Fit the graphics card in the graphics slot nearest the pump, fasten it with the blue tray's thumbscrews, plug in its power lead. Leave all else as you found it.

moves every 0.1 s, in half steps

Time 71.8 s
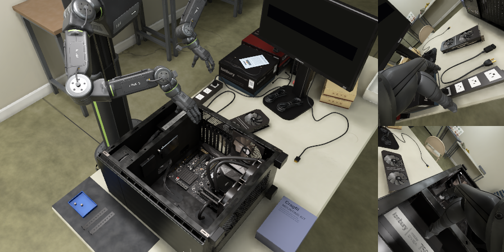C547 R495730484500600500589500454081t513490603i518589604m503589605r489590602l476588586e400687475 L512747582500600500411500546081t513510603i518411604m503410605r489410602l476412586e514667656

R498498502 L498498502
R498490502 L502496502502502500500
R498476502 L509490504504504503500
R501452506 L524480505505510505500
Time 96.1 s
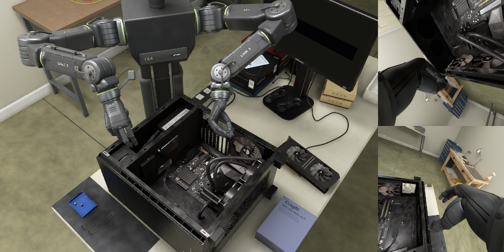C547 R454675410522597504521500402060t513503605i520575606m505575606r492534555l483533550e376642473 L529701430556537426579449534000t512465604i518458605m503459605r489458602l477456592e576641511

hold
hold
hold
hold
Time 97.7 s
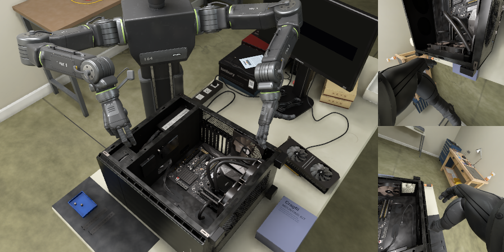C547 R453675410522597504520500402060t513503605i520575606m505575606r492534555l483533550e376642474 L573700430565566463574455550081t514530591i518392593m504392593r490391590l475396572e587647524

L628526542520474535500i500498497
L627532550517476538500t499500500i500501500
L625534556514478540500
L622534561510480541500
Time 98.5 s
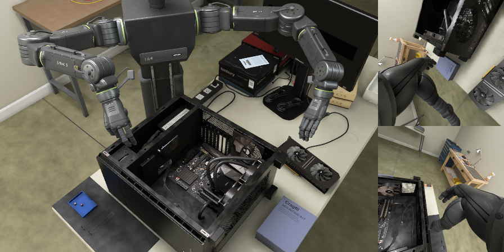C547 R454675410522597504520500402060t513503605i520575606m505575606r492534555l483533550e376642474 L609715449534593485577482561081t512529591i518392592m503392593r490391590l475396572e594659538

L555602560509494536500
L547608560505494534500
L543602560502492531500
L534582552499494524500
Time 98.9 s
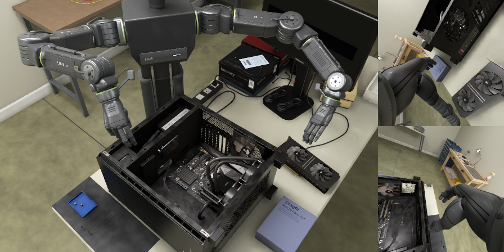C547 R454675410522597504520500402060t513503605i520575606m505575606r492534555l483533550e376642474 L616733458515598489577495563081t512529591i518392592m503392593r490391590l475396572e594667538

L525558540499494516500
L514532523
L506514511499498504500
hold
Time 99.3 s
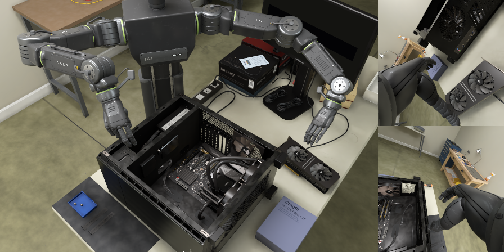C547 R454675410522597504520500402060t513503605i520575606m505575606r492534555l483533550e376642474 L619739462510599489576500565081t512529591i518392592m503392593r490391590l475396572e594671537

hold
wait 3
L495498503
L493496503
hold
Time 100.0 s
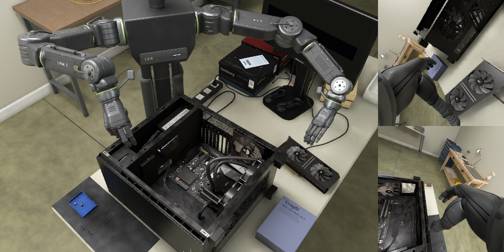C547 R454675410522597504520500402060t513503605i520575606m505575606r492534555l483533550e376642474 L619739462510599489576500565081t512529591i518392592m503392593r490391590l475396572e594672537

hold
hold
hold
R498508502 L498506502
R498522502e502520498 L498520502e498518491
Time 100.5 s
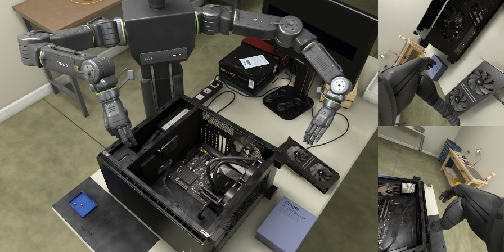C547 R454675410522597504520500402060t513503605i520575606m505575606r492534555l483533550e376642474 L619739462510599489576500565081t512529591i518392592m503392593r490391590l475396572e594671537

R497540504e502540498 L498540502e498536491
R498556502e500556498 L498556502e498554491
R498562502e500560498 L498562502e498560491
R498560502e500558498 L498560502e497560493
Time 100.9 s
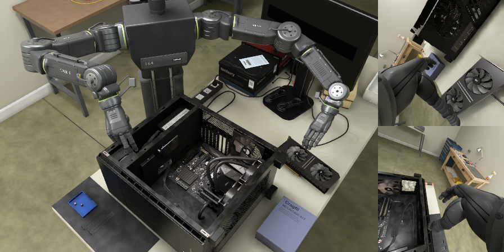C547 R454684410522597505520500402060t513503605i520575606m505575606r492534555l483533550e376650474 L619747462510599489576500565081t512529591i518392592m503392593r490391590l475396572e594678537

R497558504e500556498 L498556502e497558493
R497550504e502552498 L498548502e499552496
R498552502e502554498 L497550504e499554496
R498552502e502554498 L498550502e499554496
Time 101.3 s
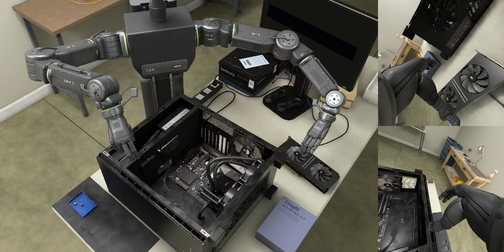C547 R454693410522597504520500402060t513503605i520575606m505575606r492534555l483533550e376658474 L619756462510599489576500565081t512529591i518392592m503392593r490391590l475396572e594687536

R498550502e502554498 L498550502e499554496
R498544502e504550499 L498542502e500550498
R498530502e504540499 L498528502e500540500
hold
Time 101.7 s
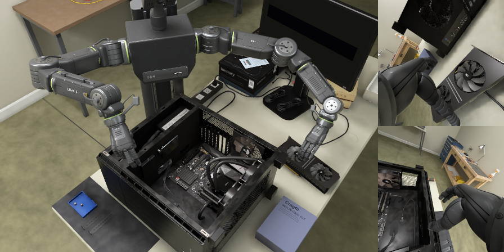C547 R454700410522597504520500402060t513503605i520575606m505575606r492534555l483533550e376666474 L619763462510599489576500565081t512529591i518392592m503392593r490391590l475396572e594695537

hold
L497500504
hold
hold
hold
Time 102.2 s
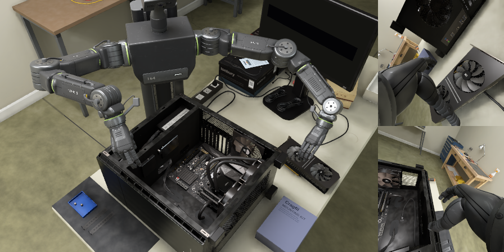C547 R454701410522597504520500402060t513503605i520575606m505575606r492534555l483533550e376668474 L619764462510599489576500565081t512529591i518392592m503392593r490391590l475396572e594696537

L498508502
L498518502
L498536502
L498550502e491534484
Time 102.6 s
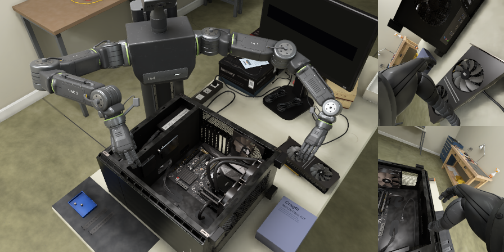C547 R454701410522597504520500402060t513503605i520575606m505575606r492534555l483533550e376668474 L619767462510599489576500565081t512529591i518392592m503392593r490391590l475396572e594698536

L498562502e487544481
L498564502e485548481
L498556502500500498500e488544477
L497544504e489536484
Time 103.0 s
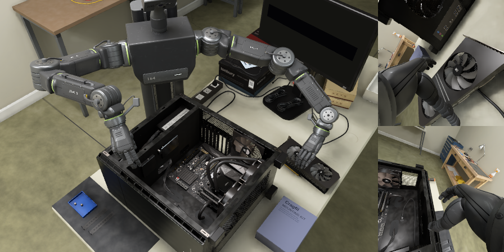C547 R454701410522597504520500402060t513503605i520575606m505575606r492534555l483533550e376668474 L619777462509599489576500565081t512529591i518392592m503392593r490391590l475396572e592705533

L497530504e493524486
L497518504e494520491
L498510502e495514493
hold
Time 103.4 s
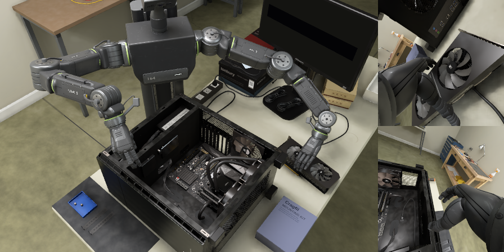C547 R454701410522597504520500402060t513503605i520575606m505575606r492534555l483533550e376668474 L619781462510599489576499565081t512529591i518392592m503392593r490391590l475396572e591708532

hold
hold
hold
Lt500495504i500506505m500505504r500507505l501504505
hold
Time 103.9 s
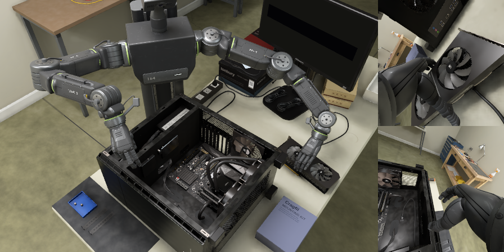C547 R454701410522597504520500402060t513503605i520575606m505575606r492534555l483533550e376668474 L619782462510599489576499565081t512527593i518395595m503394595r490395593l475399574e591708532

Li500507505m500505504r500507504l501504505
Li500506504m500505504r500506504l501504504
Lt500498501i500503502m500505504r500505503l501505504
Lt500498501i500502500m500505503r500504503l500505504
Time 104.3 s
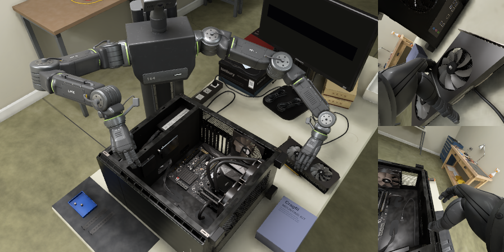C547 R453701410522597504520500402060t513503605i520575606m505575606r492534555l483533550e376668474 L618781462510599489576500565081t512523596i517398597m504400600r490402597l477405580e591708532

Lt500497502i500502500m500506503l500505503
Lt500496502m500506503r499500500l500505504
Lt500495503i500499500m500501500l500505504
Lm500500499l500504503
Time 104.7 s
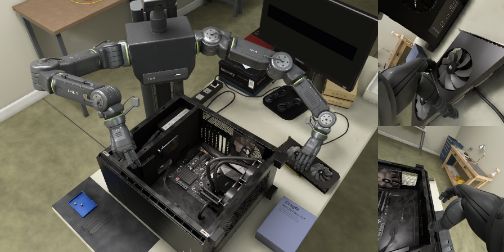C547 R453701410522597504520500402060t513503605i520575606m505575606r492534555l483533550e376668474 L619781462510599489576500565081t512518599i517398597m503402601r489401597l476411585e591708532

Lt500497502l500505503
Lt500497502
Lt500497502m500501500r500501500
Lt500497502
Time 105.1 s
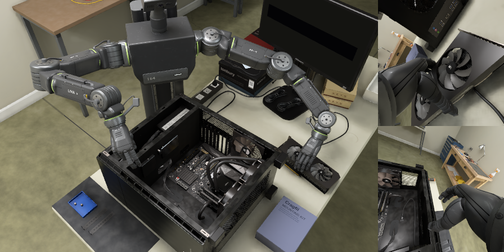C547 R454701410522597504520500402060t513503605i520575606m505575606r492534555l483533550e376668474 L619781462510599489576499565081t512515601i517397596m503401600r489401597l476415587e591708532

Lt500494502
hold
Lt501486504i500508504m500504501l500494496
Lt500476504i500515506m500508502r501504501
Lt501466503i500519507m500511503r501506502
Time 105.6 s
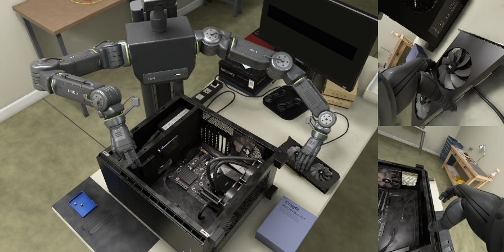C547 R454701410522597504520500402060t513503605i520575606m505575606r492534555l483533550e376668474 L619781462510599489576499565081t512509603i517400597m503402600r489401597l476410584e591708532

Lm500511502
Lt501470502m500512502
Lr500506502
hold
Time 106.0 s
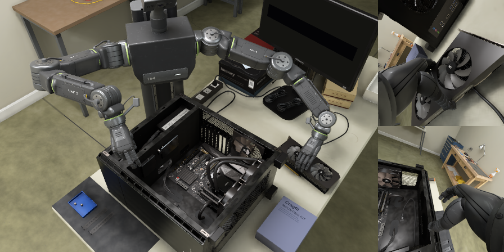C547 R454701410522597504520500402060t513503605i520575606m505575606r492534555l483533550e376668474 L619781462510599489576500565081t513507603i517401598m503402600r489402597l476409583e591708532

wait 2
L498498502500500500500
Lt499471502
R498496502 L498496502
R497486504e502488498 L498486502e499490496
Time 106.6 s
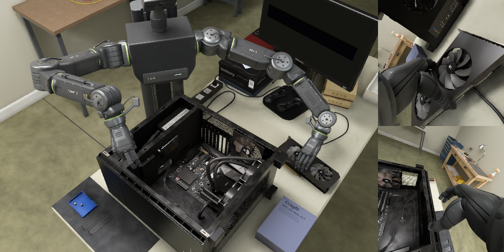C547 R454701410522597504520500402060t513503605i520575606m505575606r492534555l483533550e376668474 L619781462510599489576500565081t513507603i517401598m503402600r489402597l476409583e591708532

R497470504e502472498 L498470502e497474493
R497452504e502452498 L498450502e497454493
R495436503e502442498 L498428502e500438498
R493428505e504438499 L495412503e505428505
